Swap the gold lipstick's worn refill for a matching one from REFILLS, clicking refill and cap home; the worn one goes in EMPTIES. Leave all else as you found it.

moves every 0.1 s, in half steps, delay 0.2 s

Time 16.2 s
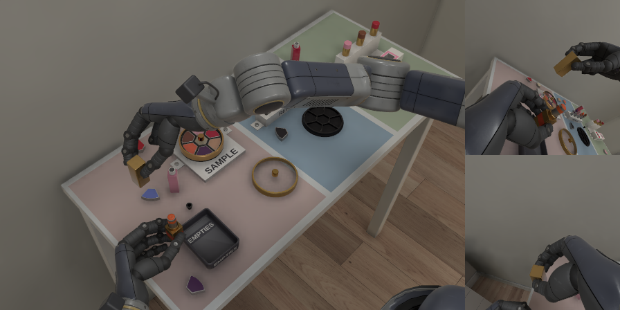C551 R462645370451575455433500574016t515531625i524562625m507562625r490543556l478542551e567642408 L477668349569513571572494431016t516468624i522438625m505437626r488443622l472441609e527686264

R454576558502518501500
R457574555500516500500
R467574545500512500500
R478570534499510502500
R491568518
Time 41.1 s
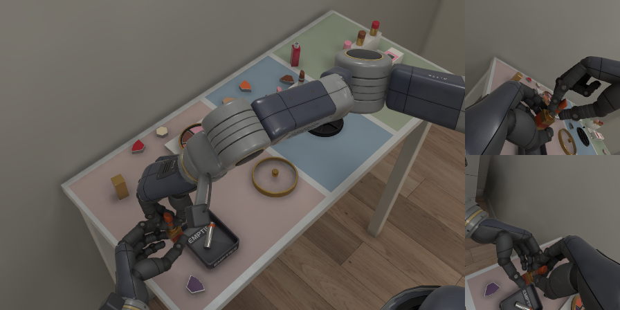C551 R477658350506600500402505521002t516538623i526557627m506553624r490543556l478542551e555629397 L477668349570513571572494431035t514478624i521427625m504427626r487429622l472429609e527686264

hold
Ri497490497
hold
hold
hold
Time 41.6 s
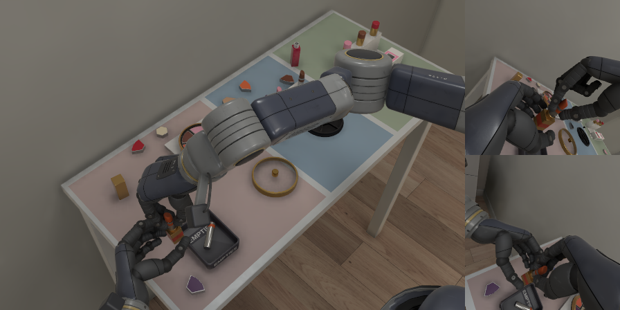C551 R477658350506600500402505521002t516538624i526558627m506552624r490543556l478542551e555629397 L477668349570513571572494431038t514480624i521426625m504427625r487426621l472424609e527686264

hold
hold
Rt498508497i497489496
hold
hold
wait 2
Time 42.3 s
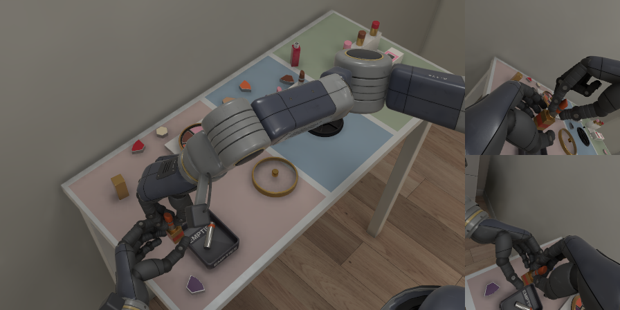C551 R477658350506600500402505521002t515537624i526556627m506552624r490543556l478542551e555629397 L477668349569513571572494431038t514480624i521426625m504427625r487426621l472424609e527686264

hold
hold
hold
hold
hold
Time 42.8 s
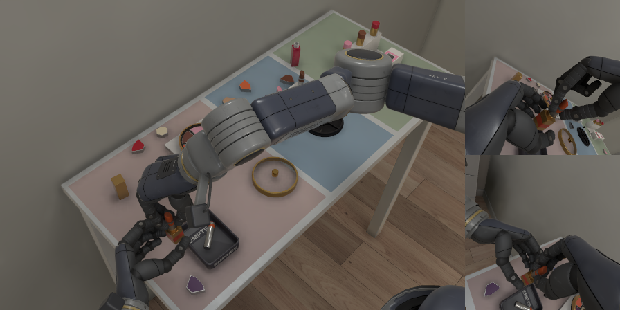C551 R477658350506600500402505521002t515537623i526556626m506552624r490543556l478542551e555629397 L477668349569513571572494431038t514480624i521426625m504427625r487426621l472424609e527686264

hold
hold
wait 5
R513496513500500503500 L496490492
R522496527499500504500 L486482482
R523496541499502507500 L480478477
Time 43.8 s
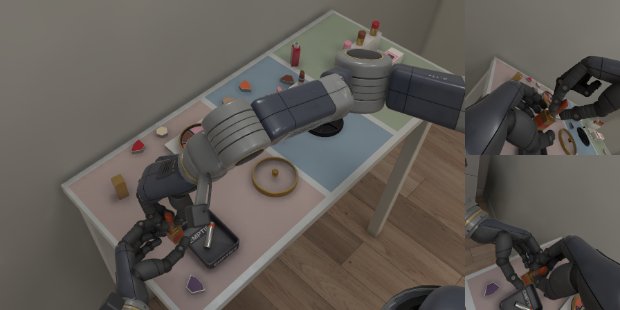C551 R477658350505600500402505520002t515537623i526556626m506553624r490543556l478542551e555629399 L476668349570513571572494431038t514480624i521426625m504427625r487426621l472424609e527685264

R514494550499504507500 L479474475
R477500545499508504500 L477472474
R436506536500514503500t500510497i496491497e480486480 L477474471
R414510529502518501500t500511497m500496498e465478460 L478476473
R411512529500518500500t500513496i496489496m500495498e460478448 L483480479
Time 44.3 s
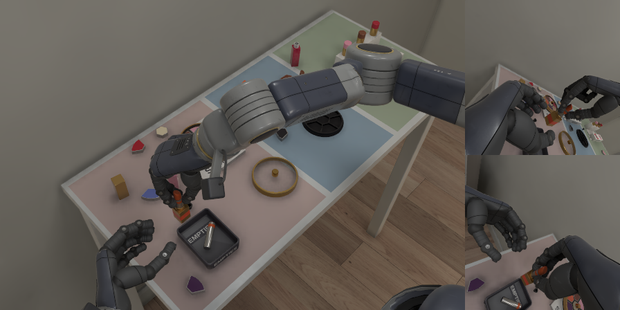C551 R476658362500600499403500526002t515537623i526556626m506553624r490543556l478542551e559630403 L470661343569513571572494431038t514480624i521426625m504427625r487426621l472424609e520682260

R418518527500518500500m500494497e462482442 L493488489
R430526524500516503500e468488444
R455540518499510504500e484504465
R479552511498504506500
R496560505497502508500
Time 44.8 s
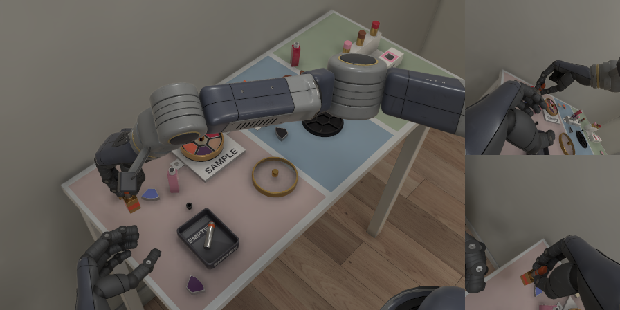C551 R454664369501600499408501540002t515538624i526557627m506553625r490543556l478542551e550627389 L467658339570513571572494431038t514480624i521426625m504427625r487426621l472424609e518681258

R504558501t500510496i496490496m500495497
R507548501498500503500t500508498i497491497m500497498
R506536499498500503500
R503524500
R503516500t499506498i497492498
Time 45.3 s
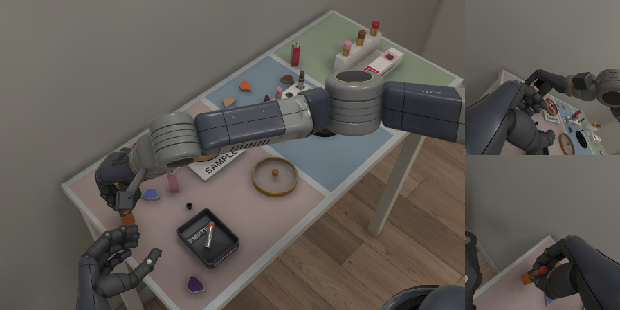C551 R452680370497600496409499541002t515538624i526557627m506552624r490543556l478542551e552635390 L467658339570513571572494431038t514480624i521426625m504427625r487426621l472424609e518681258

Rt500502499i499497499m500499499
Rt500499500i500501500m500501500
Rt500498500i500502500m500502500
Rt500496500i499503499m500504500
Rt500495500i499504499m500505500
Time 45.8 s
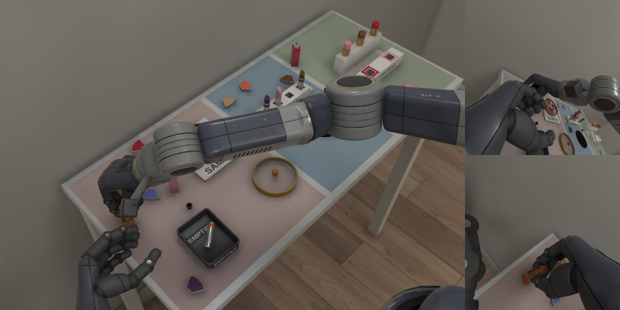C551 R452683370496600496409498541004t515537624i526559627m506553624r490543556l478542551e553636390 L467658339569513571572494431038t514480624i521426625m504427625r487426621l472424609e518681258

Rt500489500i500512499m500515501r500499502l500498504
R503498500t500492500i499510498m500517501r500498506l500499503
Ri498506499m500510501r500499504l501498506
Ri498499499m500502500r500499503
Ri499497500r500500502l500500503
